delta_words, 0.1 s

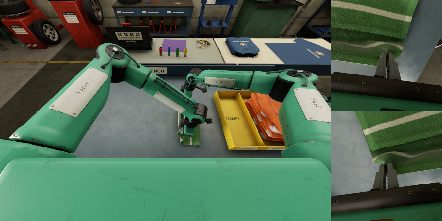R 120 602 496, -18 98 2, -13 -1 -99, 5. L 97 603 258, -19 98 3, -12 1 -99, 4. Base. Head 0 56. Camera 1496, 0 83 56, 100 0 0

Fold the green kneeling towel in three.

R right 0 close 1 L right 0 close 4 B500500500
